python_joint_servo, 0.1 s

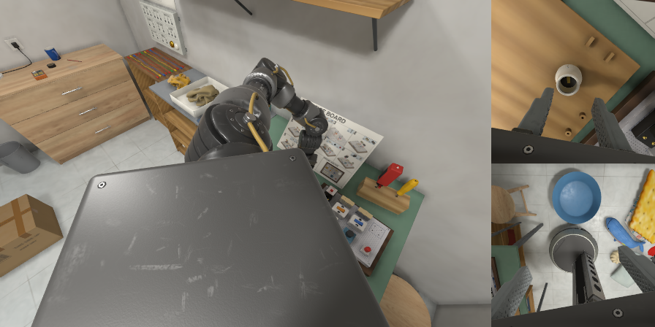R joints 167 61 -135 140 -83 40 -162, 309 -399 545, 0 0 -100, -64 -76 0, 110. L joints 59 68 -96 88 -54 -10 -15, 394 537 105, 0 0 -100, 85 -53 0, 49. Torso joints 934. Base. Head 80 52. Camera 62 75 823, 11 60 -79, 98 -17 0
right.servo_j([2.908, 1.057, -2.361, 2.444, -1.454, 0.698, -2.833])
right.gripper.move(0.110)
left.servo_j([1.032, 1.180, -1.680, 1.529, -0.950, -0.174, -0.254])
left.gripper.move(0.049)
torso.move(0.934)
base.move(0.000, 0.000, 0.000)
head.move(1.395, 0.911)

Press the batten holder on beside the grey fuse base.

right.servo_j([2.906, 1.055, -2.361, 2.444, -1.453, 0.696, -2.832])
left.servo_j([0.996, 1.172, -1.685, 1.490, -0.907, -0.163, -0.265])
